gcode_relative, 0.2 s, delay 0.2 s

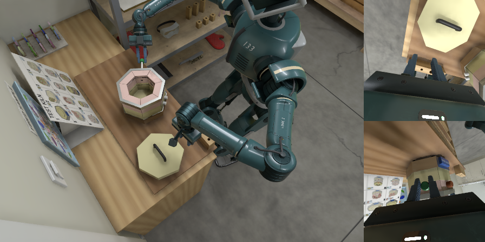R 514 -209 934, 12 75 -65, -99 15 -1, 21. L 401 278 991, 0 0 -100, 51 -86 0, 36. Base. Camera 509 635 1872, -11 -44 -89, -98 21 2

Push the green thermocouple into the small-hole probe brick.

T1 G91 G1 X0.8 Y3.5 Z0.2 A-0.2 B0.1 C0.2 S11.4
